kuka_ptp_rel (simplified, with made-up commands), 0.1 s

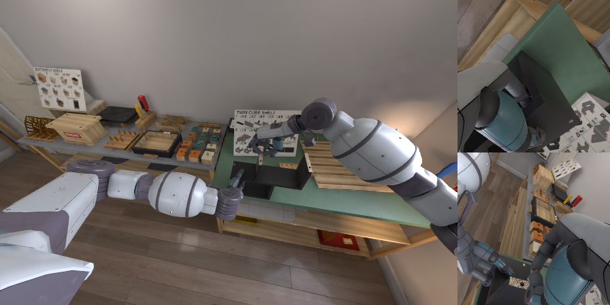R joints 63 44 -52 115 81 -69 -17, 586 -46 308, 3 8 -100, 26 96 9, 0, tips 24 46 133, 27 69 135, 8 55 82. L joints 65 40 -98 122 -5 -71 -91, 593 30 139, 97 -24 0, 0 0 100, 10, tips 21 -40 153, 30 -70 155, 5 -70 155. Torso joints 554. Base. Camera 128 14 757, 70 12 -71, 17 -99 0

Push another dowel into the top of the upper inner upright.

R: PTP_REL {A1 -0.77, A2 0.14, A3 0.06, A4 -0.39, A5 0.44, A6 0.71, A7 -1.33}
L: GRIP(0.0)
